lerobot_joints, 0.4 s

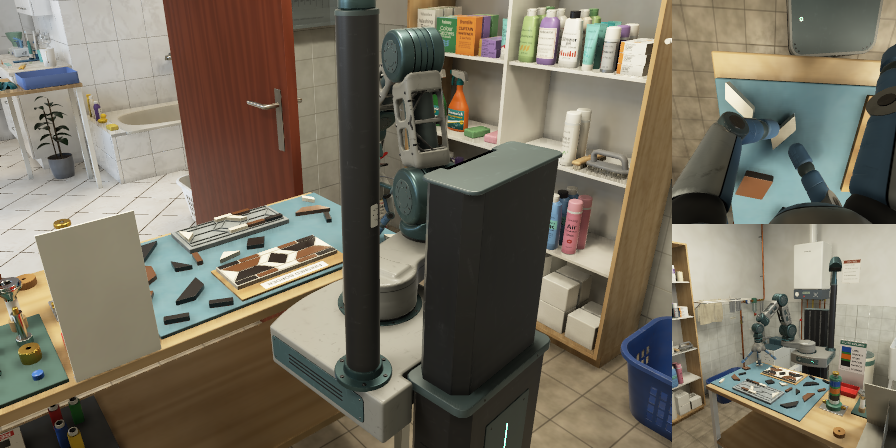R joints 82 -60 10 130 0 41 -63, 357 -271 893, 0 0 -100, 75 67 0, 23, tips 0 -21 158, 124 0 138, 0 21 157, -124 0 139. Torso joints 586. Base. Camera -563 653 1510, 68 -60 -42, -67 -74 -3
{"j1.pos": 81.9, "j2.pos": -60.4, "j3.pos": 10.0, "j4.pos": 129.6, "j5.pos": -0.2, "j6.pos": 40.7, "j7.pos": -63.1, "grip.pos": 14, "thumb_x.pos": 0.0, "thumb_y.pos": -20.8, "thumb_z.pos": 157.5, "index_x.pos": 123.8, "index_y.pos": 0.0, "index_z.pos": 138.2, "middle_x.pos": 0.0, "middle_y.pos": 20.7, "middle_z.pos": 157.5, "ring_x.pos": -123.6, "ring_y.pos": 0.0, "ring_z.pos": 138.5, "t1.pos": 585.8, "forward.pos": 0.0, "left.pos": 0.0, "turn_left.pos": 0.0}

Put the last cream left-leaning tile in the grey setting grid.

{"j1.pos": 81.8, "j2.pos": -60.7, "j3.pos": 10.2, "j4.pos": 129.9, "j5.pos": 0.4, "j6.pos": 40.0, "j7.pos": -63.1, "grip.pos": 14, "thumb_x.pos": 0.0, "thumb_y.pos": -19.9, "thumb_z.pos": 157.5, "index_x.pos": 123.6, "index_y.pos": 0.0, "index_z.pos": 138.3, "middle_x.pos": 0.0, "middle_y.pos": 20.8, "middle_z.pos": 157.5, "ring_x.pos": -123.5, "ring_y.pos": 0.0, "ring_z.pos": 138.4, "t1.pos": 585.8, "forward.pos": 0.0, "left.pos": 0.0, "turn_left.pos": 0.0}
